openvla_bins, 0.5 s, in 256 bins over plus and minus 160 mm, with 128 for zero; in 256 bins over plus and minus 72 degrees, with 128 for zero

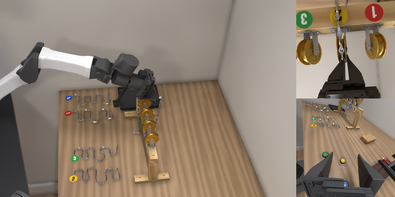R -170 439 1252, 37 -24 90, 93 14 -34, 75. L 28 -6 1553, 87 22 44, -18 -69 71, 6. Camera 1269, 4 -72 -69

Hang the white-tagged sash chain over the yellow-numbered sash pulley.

128 128 128 128 128 128 255 128 127 127 128 128 128 98
